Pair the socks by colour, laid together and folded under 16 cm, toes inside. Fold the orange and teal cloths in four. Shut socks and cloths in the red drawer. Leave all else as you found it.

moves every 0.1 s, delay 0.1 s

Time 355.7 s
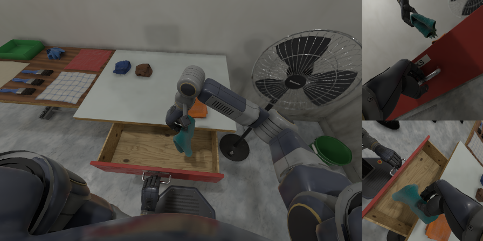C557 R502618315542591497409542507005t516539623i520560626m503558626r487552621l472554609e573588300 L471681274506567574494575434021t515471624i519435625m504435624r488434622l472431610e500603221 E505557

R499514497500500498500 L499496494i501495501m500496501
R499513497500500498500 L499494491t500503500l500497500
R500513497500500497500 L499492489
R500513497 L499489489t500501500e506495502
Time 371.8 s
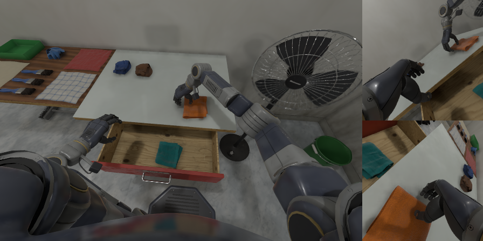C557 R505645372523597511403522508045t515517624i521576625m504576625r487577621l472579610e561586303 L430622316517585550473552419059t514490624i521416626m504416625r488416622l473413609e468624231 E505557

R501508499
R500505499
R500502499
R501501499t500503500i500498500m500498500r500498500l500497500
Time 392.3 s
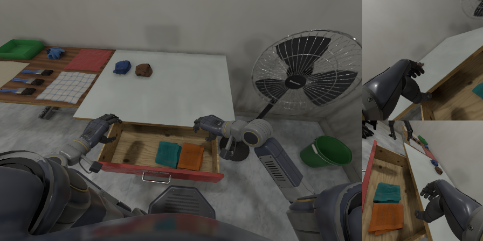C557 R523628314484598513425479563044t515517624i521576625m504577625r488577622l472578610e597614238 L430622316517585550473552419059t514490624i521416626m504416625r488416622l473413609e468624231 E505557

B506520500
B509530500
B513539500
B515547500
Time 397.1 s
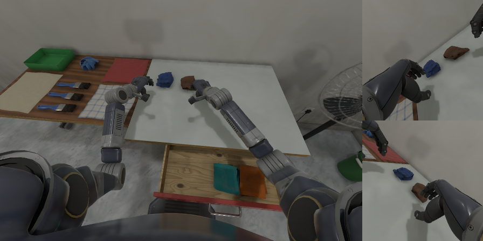C557 R518631379481591536476460588048t515516624i521578625m504578625r488579621l472580610e580612274 L457630385520589541476545414048t515485624i521422625m504422625r488421622l473418609e437623268 E505557

R497505522502505501500 L509505522500499499500e495490520
R497504520502505501500 L509505519
R497504517502504501500 L506504516499500500500
R498503513502503501500 L506503513499500500500
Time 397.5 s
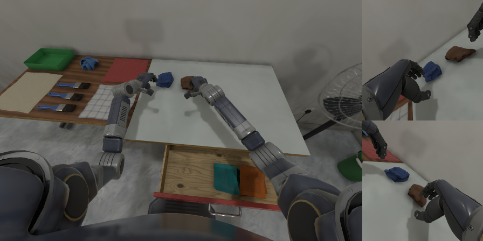C557 R516634389482590539483458589048t515516624i521578625m504578625r488579621l472580610e574610280 L460633395521589540477544413048t515485624i521422625m504422625r488421622l473418609e436619277 E505557

R499502509 L504501509
R499501505501501500500 L502500505
L501500501
R500499500
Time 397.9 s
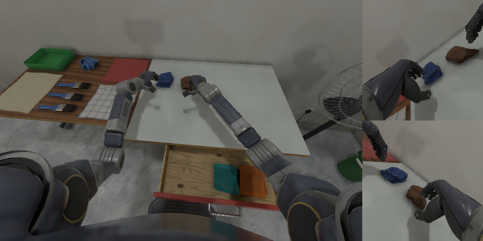C557 R515635393483590541485456589048t515516624i521578625m504578625r488579621l472580610e571609283 L462634399521589539477544413048t515485624i521422625m504422625r488421622l473418609e436617281 E505557

R500499499 L501499499
hold
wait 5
R500499501499501500500t500499500i500501500m500501500r500501500l500502500 L502499501499500500500t500503500i500497500m500497500r500497500l500498500
R498500505 L504499504498500500500
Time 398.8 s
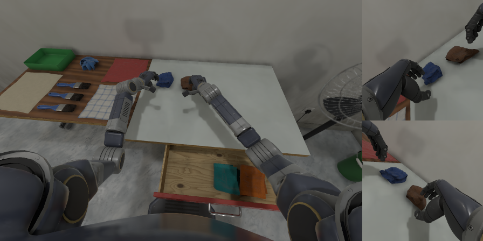C557 R515635393483590541485456589048t515516624i521578625m504578625r488579621l472580610e571609283 L462634399521589539477544413048t515485624i521422625m504422625r488421622l473418609e436617281 E505557

R497501509498502500500i500501500r500501500 L506501509497500501500m500497500
R496501512496502499500 L508502513496500502500
R494501516495502499500 L510502516496501502500
R494502518495503499500 L511503518495501502500
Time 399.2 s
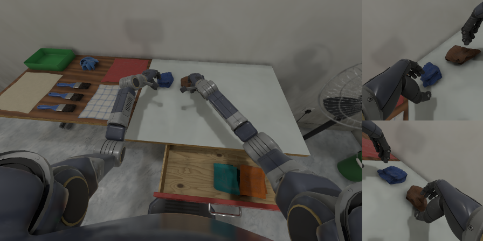C557 R514636398485592537487461591049t514515624i521579625m504579625r488580621l472582610e569605287 L465634404520592534476539411054t515488624i521419625m504419625r488418622l473416609e436614287 E505557

R494503518495504499500 L511504519495500502500
R494503517494503499500 L511504518495500502500
R495503516495502499500 L510504516495500502500
R495503514496502499500 L509504514496500502500
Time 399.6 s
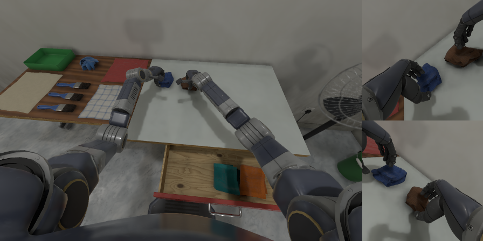C557 R511638406488595530491469595049t514515624i521579625m504579625r488580621l472582610e561597296 L469637412518595527474530408054t515488624i521419625m504418625r488418622l473416609e439605297 E505557

R496503509497502499500 L507504509497500501500
R498503505 L504504505498500501500
R500505501500501500500 L502505502
R501506499 L501507500
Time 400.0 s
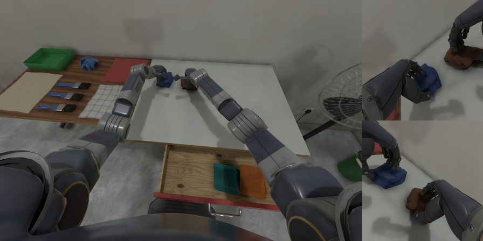C557 R510640410489596526493473596049t514515624i521579625m504579625r488580621l472582610e553590301 L472639416516596522474526407054t515488624i521419625m504418625r488418622l473416609e442598303 E505557

R501508498 L501508498
R501509498 L501509498
R501510498 L500510498
R500510498 L500510498
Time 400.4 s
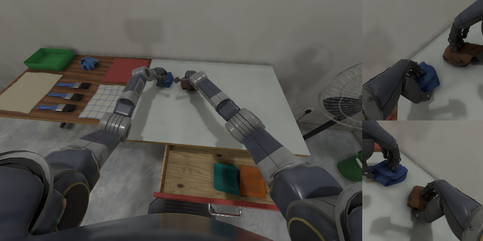C557 R510644410489596526493473596049t514515624i521579625m504579625r488580621l472582610e551590301 L472644416516596522474526407054t515488624i521419625m504418625r488418622l473416609e443598304 E505557

R500509497 L500508498
R501507497 L501507498
R501505498 L501505498
R500503498 L500503498
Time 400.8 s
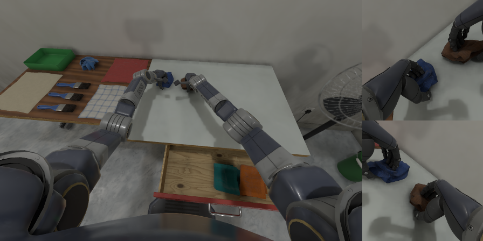C557 R510648410489596526493473596050t514515624i521579625m504579625r488580621l472582610e549590301 L472648416516596522474526407054t515488624i521419625m504418625r488418622l473416609e444598304 E505557

Rt501499500
hold
L501501499
hold
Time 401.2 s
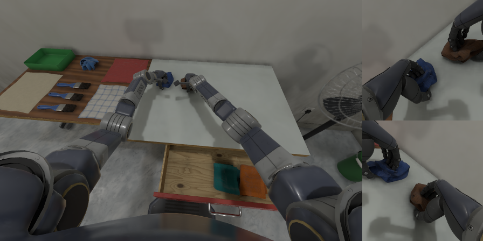C557 R510648411489596527493473596049t515515624i521579625m504579625r488580621l472582610e548589301 L472648417516596523474526407054t515487624i521419625m504418625r488418622l473416609e444598305 E505557

Rt501498500i500501500 Lt500500501
Lm500501500r500500499
Lt499500501
R501501498
Rt501497500 Lr500499500
hold
Ri499500500 Lt499500499r500500501
Rm501500501
hold
Rt501499500i500498500m500498500r500499500 Lt500499500i500502500m500502500r500502500
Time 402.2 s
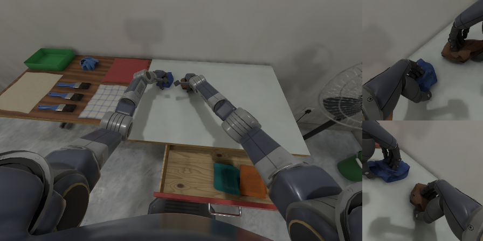C557 R510648411489596527493473596050t515515624i520580625m504580626r488580621l472582610e548589301 L472648417516596522474526407054t515488624i521419625m504419625r488418622l473416609e444597305 E505557

R501502498501500500500t500503500m500499499r500494500l500494500 L500501498502500499500t500496500m500501500r500506500l500506500
R501502499504500500500t500510499i500495500m500497499 L501502499504500499500t500489500i500505500m500503500
R501502499505500500500t501518498i500492499m500496499 L501502500505500499500t501482498i500509499m500505499r500505500
R500502499504500500500t501523495i500488498m500493499r500497500l500497500 L501502500504500499500t501477495i500513498m500508498r500504500l499503500
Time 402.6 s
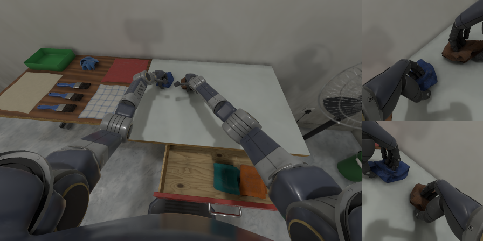C557 R510648411489595530493469595041t515521624i520576625m504577625r488575622l472577610e549590301 L472648417517595526474530408044t515481624i521422625m504421625r488423622l473422609e444598304 E505557

R500500500504500500500t502520495i500487498m500492499r500496500l500496500 L501501500504500499500t501484496i500511499m500508499r500506500l500505500
R500499500504500500500t501514496i500490498m500492499r500494500l501494500 L501499500504500499500t500493499m500506500r500507500l500507500
R501500499504500501500t500506499i500493499m500493500r500494500l501494500 L501499500504500499500i500504500m500505501r500507500l500507500
R501501499504500501500t500501501i500495500r500494500l500494500 L501500500504500498500t500500501m500504500r500506500l500506500
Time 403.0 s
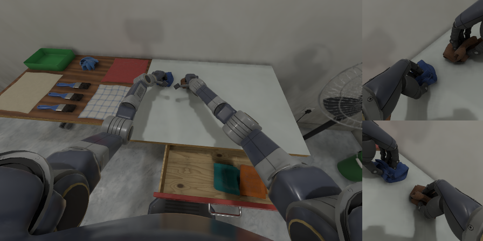C557 R509648412489593536493464593012t516540620i521566624m504569624r488570622l472571610e549591300 L472648418518593532475536410018t516464621i521433624m504429624r488430622l473428609e445600302 E505557

R501501500505501500500m500496500r500495500l500495500 L502501500505500498500i500503500m500504500r500505500l500505500
R500501500506501500500t500500501r500495500l500496499 L501500500505500499500i500503500m500503500r500504500
R500500500506500501500m500497500r500495500l500496499 L501500500506500499500t500496499i500504499m500504499r500504500l500503500
R501500500506500501500t500501500l500497500 L501500500507500498500t500495499i500504499
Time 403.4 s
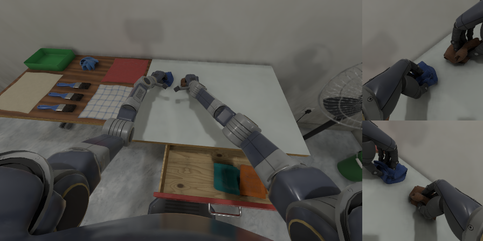C557 R509649413489590543494456590012t516537622i521563624m504565624r488564622l473565609e549593299 L472648419520590539475543413016t516465622i521436624m504433625r488435622l473434609e445602301 E505557

R502501500507500500500t500505499i500496500m500497500r500497500 L502501500507500498500t501489497i500507498m500505499l500502500
R501501499507500500500t500504499e498503498 L501500500507500498500r500502499
R501501499508500501500t501511496i500493498m500496499r500497500l500499500 L500500499508500498500t501486495i500509498m500505499r500502499l500502500
R501501499508500501500t501512496i500492498m500495499l500498500 L500500499509500497500t501486495i499510498m500505499r500503500
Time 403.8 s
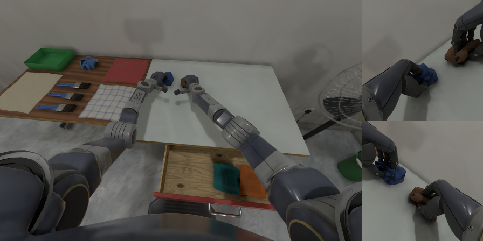C557 R510649414488585552494447585010t516538622i521562625m504563625r487561622l472563609e549595298 L473649420523585548477553418009t516461621i521437624m504436624r488438622l473436609e447604300 E505557

R500501498509500501500t501514495i500490497m500494498 L501501499509500497500i499511497m500505499l500502500
R501502498511501501500t502515494i500489497m500494498r500498499l500498500 L501501500511500497500t501486494i499512496m500506498r500503500l500502500
R501501499511500501500t501514495r500497499 L501501500512500497500t501485494i500513496m500506498r500503500l500502500
R500499499507499501500t501513495i499490496l500499500 Lt501486494
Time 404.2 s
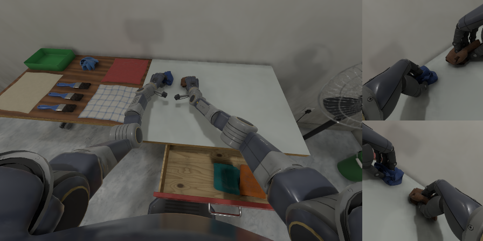C557 R509649415488576564495435576006t516540622i521561625m504562625r487560622l472560609e547595298 L473649421527575560479565427007t516460621i521437625m504438624r487439622l473439609e452605299 E505557

Rt501511496i499491497r500497500l500499500 Lt501487495r500503499
Rt501509497m500495499r500497500l500499500 Li499512496m501505499l500501500
Rt501514495i499489497m500494498l500499500 Lt501485494i499513496m501506499
Rt502517493i499488496m500493498 Lt501484493m500506498r500503500l500501500
Rt502518493i500488496l500499500 Li499514496m500506498l499501500
R501499498i500487495m501493497r500497499 Lt501483493i499514495
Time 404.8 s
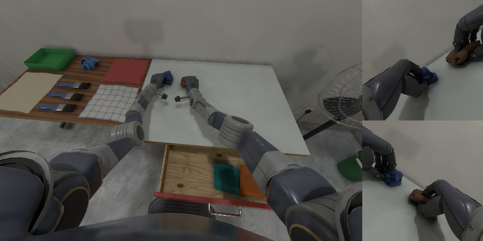C557 R509649415487573567494432573005t516541622i521561625m504561625r487558622l472558609e544594298 L473649422527573563480568430007t517460622i521438625m504439625r487441622l473441609e453604299 E505557

Rt502518492m501492497l500499500 Lm500507498l500501500
Ri499486495l500499500 Li500515495r501503499l500501500
Rr501497499 Ll500501500
Lt501482493l500501500
R501499498 L500499498m501507497r500503499
R501497498 L500497498l500501500
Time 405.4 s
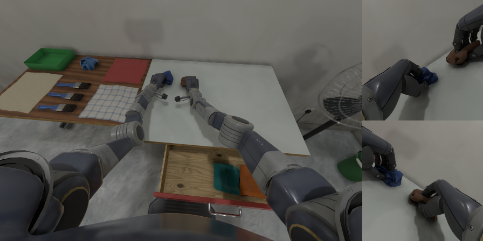C557 R509649415487573567494432573005t516541622i521561625m504561625r487557622l472557609e544594298 L473649422527573563480568430006t517460622i521438626m504439625r488442622l472442609e453604299 E505557

R500494498 L500494499
R500491497 L500490499r500503499
R501487497m500492497 L500487498t501482492i499516494
R501485498 L500485498m500508497
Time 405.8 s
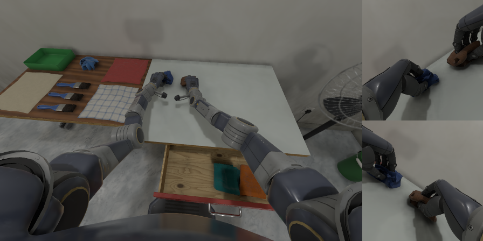C557 R509647415487574566494433574005t516541622i521561625m504561625r487556622l472557609e548595297 L473646421527573563480568429006t517460622i521438626m504439625r487443622l473443609e453605298 E505557

R501483498l500499500 L500484498
R500484497t502518492r500498500 L500484498501500500500
R501486497 L500486498
R501489498m500492497 L501490498r500502500l500501500
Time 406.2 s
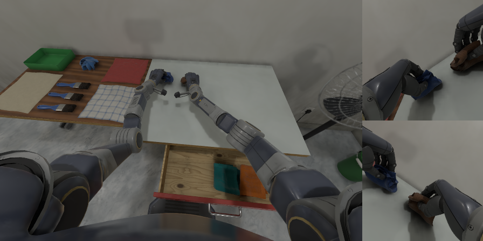C557 R509641415487574566495432574005t516541622i521561625m504560625r487556622l472556609e553598296 L473641421527573563480568430006t517460622i521438626m504440625r487443622l473443609e452608295 E505557

R500492498 L501493498t501481492
L500496498
R501498498t502519492
hold
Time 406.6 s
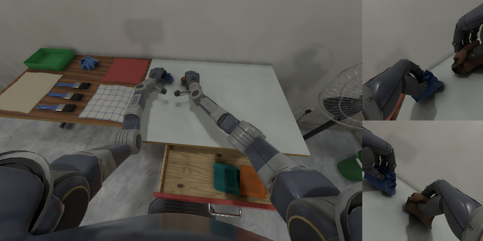C557 R509639415487573566494432574005t516541622i521560625m504560626r487555622l472556609e555599295 L473639421527573563480568430006t517460622i521438626m504440625r487444622l473444609e451608295 E505557

hold
Ri499486495 Lr501502499
Rm501492496r500498499
R501497497 L500497498
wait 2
R500498497m500492497
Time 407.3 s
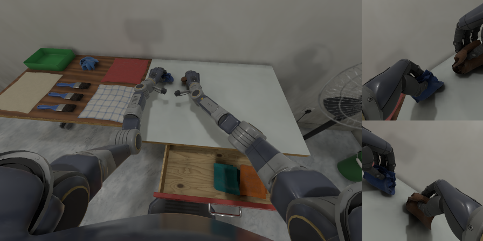C557 R510638415487573567494432573004t516541622i520561625m504560625r487555622l472556609e555599295 L473638421527573563480568430006t517460622i521438626m504440625r488444622l473444609e451608295 E505557

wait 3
Ri500485495
hold
hold
Rm501491497l501499500
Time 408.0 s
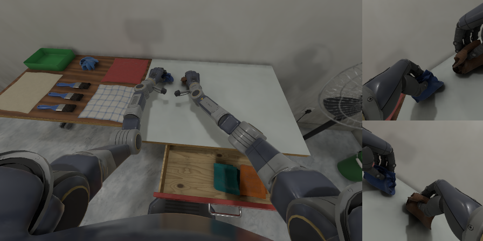C557 R509638414487573567494432573004t517540623i521560626m504560626r487555622l472556609e555599295 L473638421527573563480568430006t517460622i521438626m504440625r488444622l473444609e451608295 E505557

hold
Rt501520491m501491496
Rr500498500
R500496498 L500496498
R500494498499500500500 L500494497499500500500
R501491497498500500500 L499491497498500501500e489500500
R501488496498500500500 L499488497498500501500
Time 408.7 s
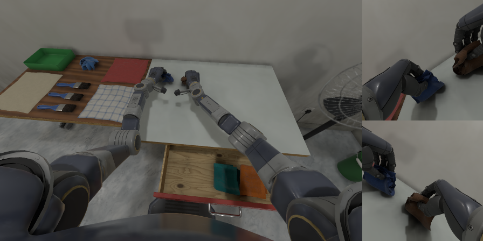C557 R509637414487574566494433574004t517540623i521560626m504559626r487554622l473555609e555599294 L473637421527573562480568429006t517460622i521438626m504440625r488444622l473444609e450609294 E505557

R501486496498500499500 L499486497497500501500
R501484497497500499500e503500500 L500485497496500501500
R501483497496500499500 L500484496496501501500
R500485496496500499500 L500485496496501502500e490496503
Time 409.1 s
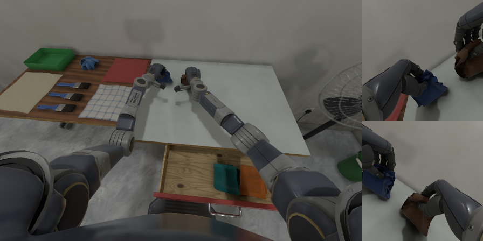C557 R510632413487577562494437577004t517540623i521560625m504559626r487554622l473555609e557600294 L473632420526577559478564426006t517460622i521438626m504440625r488444622l473444609e445609294 E505557

R501487496496500499500 L499486496496500502500
R501489495496499499500 L498487495496500501500
R501490494497499499500 L499490493497500501500
R501492491497499500500 L499492492497500501500
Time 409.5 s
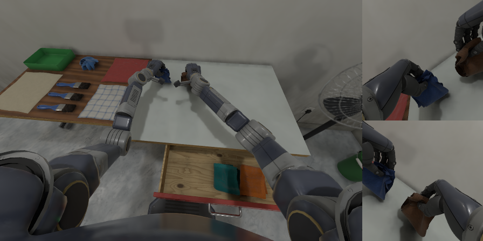C557 R510627412488581558493441581004t517540623i521560625m504559626r487554622l473555609e561598295 L472627419524581554476559422006t517460622i521438626m504440625r488444622l473444609e442608295 E505557

R501493488496499500500 L498493489496501502500
R501493486496498499500 L496492486497501502500
R502492484496497499500 L496493484497501501500
R502493482496497499500 L496494482496502501500
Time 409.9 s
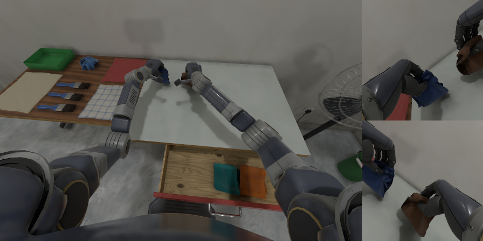C557 R510624407488584553490446584004t517540623i521560625m504559626r487554622l473555609e566597295 L470624414522584550474554420006t517460622i521438626m504440625r488444622l473444609e441610293 E505557

R502495480496497499500 L496494481497502502500
R502496479496497499500 L495496480497502502500
R502496479497497499500t501521491 L495496480496503501500
R502497479497496499500 L495496480496503501500
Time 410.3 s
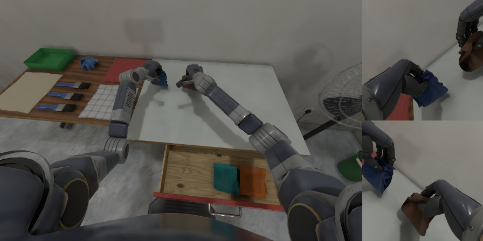C557 R511622398487587547486451586004t517540623i521560625m504559626r487554622l473555609e573598292 L468622406522587544471549418006t517460623i521438626m504440625r488444622l473444609e440613289 E505557

R502499477497495499500 L495497479497503502500
R502499475497495499500i499485495e516501492 L495498477497504503500
R502499472497494499500l500499500 L494497473496505503500
R502498469497492498500 L493497470495505503500
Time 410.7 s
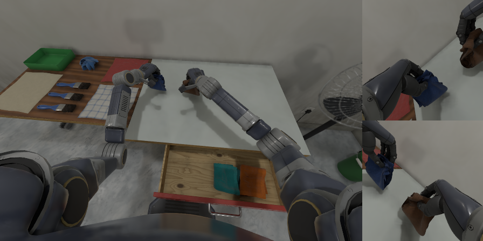C557 R512622388485589543479455587004t517540623i521559626m504559626r487554622l473555609e579600288 L466622396521590539465544417006t517460623i521439626m504440625r488444622l473444609e438615284 E505557

R502499466497491498500 L492498469496506503500
R502499465497491498500 L492498468496507503500
R503499465497491498500e520497487 L492498467495507503500i499516495
R502499466497490498500e521495488 L492498468496507503500
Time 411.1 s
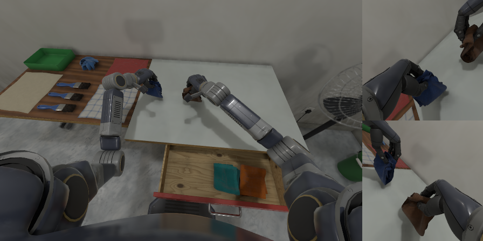C557 R512622374483591537466459585004t517540623i522559626m504559625r487554622l473554609e587602282 L462621382520593531456537418006t517460623i521439626m504440625r488444622l473444609e436618279 E505557

R502500468497490498500 L493498470496507503500
R502500470497491498500 L494498472496506503500t501479491m501508497r500502500l500501500
R502499474497493499500 L494498476497506502500
R501499478498494499500r500499499 L495499479497505502500i499516494
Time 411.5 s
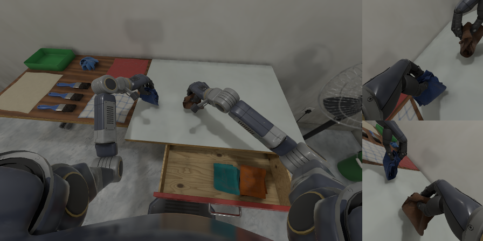C557 R513622360481593531454464581004t517540623i522559626m504559625r487554622l473554609e595601276 L459621370519595524447531421006t518461623i522439626m504441625r488445622l473444609e435621274 E505557

R501499484499495499500 L496499485498503501500r500502499
R501499490499497499500m500492497 L498499491499502501500
L499499496
L500500498
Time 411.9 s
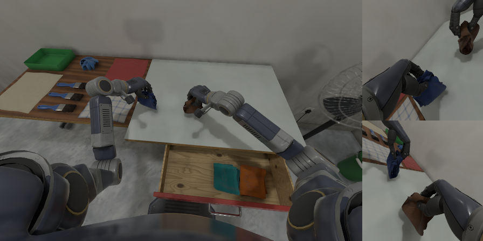C557 R513622354480594528449466579004t518540623i522559626m504558625r487553621l473554609e598600273 L458620364518596522443528423006t518461623i522440626m504441625r487446622l473445609e434621272 E505557

Rt500522490r501499500 L500500499499500500500
L500499499
hold
Rr500499500
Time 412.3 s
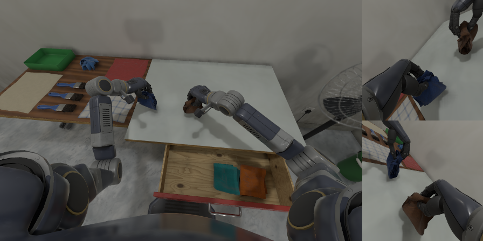C557 R514622354480594528449466579004t518540623i522559626m504558626r488553622l473554609e598600273 L458621364518596520443527423006t518461623i522440626m504442625r487446622l473445609e434621272 E505557

hold
R500500499m500492496
L500500500
R500500500
Rm501492497
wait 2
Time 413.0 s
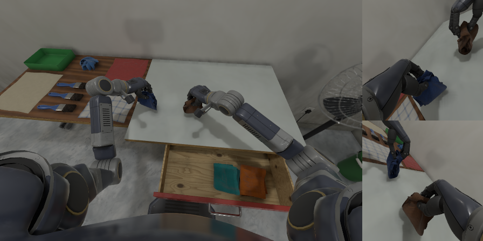C557 R514622355480594528449466579004t518540623i522559626m503558625r488553622l473554609e598600273 L458621364518596520443527423006t518461623i522440626m504442625r487446622l473445609e434621272 E505557

hold
hold
hold
hold
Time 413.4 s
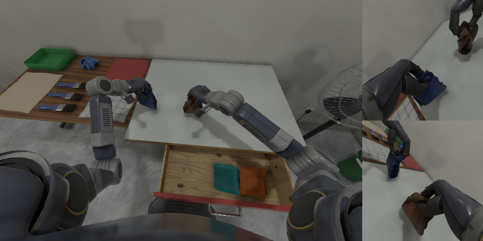C557 R514622355480594528449466579004t518540623i522559626m504558626r487553622l473554609e598600273 L458621364518596521443527423006t518461623i522440626m504442625r487446622l473445609e434621272 E505557

hold
hold
hold
hold
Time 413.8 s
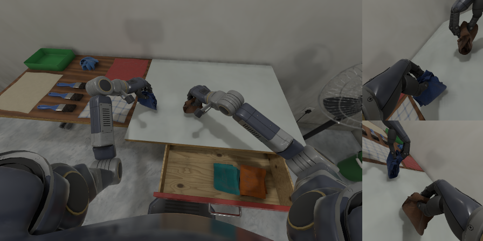C557 R514622355480594528449466579004t518540623i522559626m504558626r487553622l473554609e598600273 L458621364518596521443527423006t518461623i522440626m504442625r487446622l473445609e434621272 E505557

hold
hold
hold
hold
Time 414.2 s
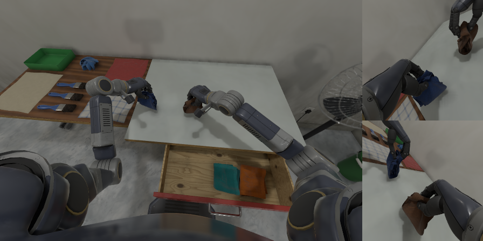C557 R514622355480594528449466579004t518540623i522559626m504558626r487553622l473554609e598600273 L458621364518596521443527423006t518461623i522440626m504442625r487446622l473445609e434621272 E505557

hold
R500499498500499500500 L501499497500501500500
R501499497 L502499494500502501500
R503499495500498500500 L504499489499504502500
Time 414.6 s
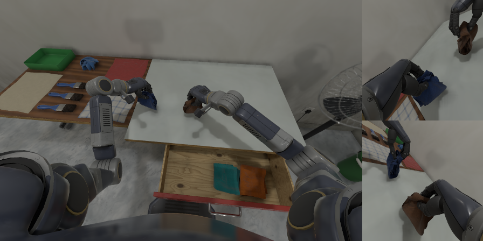C557 R514622355480594528448466579004t518540623i522559626m504558626r487553622l473554609e598600273 L458621364518596520442527423006t518461623i522440626m504442625r487446622l473445609e434621272 E505557

R505499494500496501500 L506498485498506502500
R507499493501495501500e512491495 L507498481497507503500
R508499492501494500500 L509498478497508504500
R508499491500493500500 L510498476497509504500
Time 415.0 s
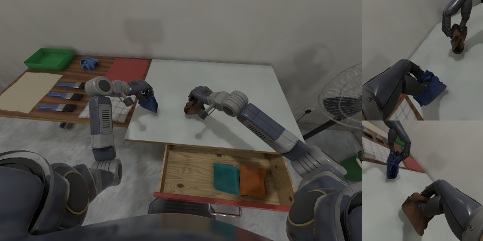C557 R515622353478594527445465576004t518540623i522559626m504558626r487553622l473554609e602598271 L460620358516597517435523427006t518461623i522440626m504442625r487446622l473445609e434622271 E505557

R509499490500493500500 L511498474497510504500
R511498489501492500500 L511498472496511504500
R511498488501491501500 L512498471496512505500
R511499488500491501500 L512498471496512505500
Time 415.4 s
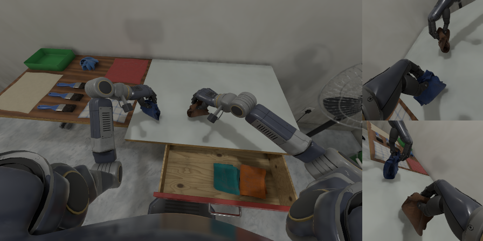C557 R519622349475594525437465569004t518540623i522559626m504558626r488553622l473554609e608593268 L464620347512599510424516437005t519461623i522440626m504442625r487446622l473445609e435622269 E505557

R511499488500491500500 L512498471496511505500
R511499488500491500500i499485494 L512499472497510505500
R511498488501491500500 L512499473497510505500
R511499488501491500500 L512499472497510505500e498501499
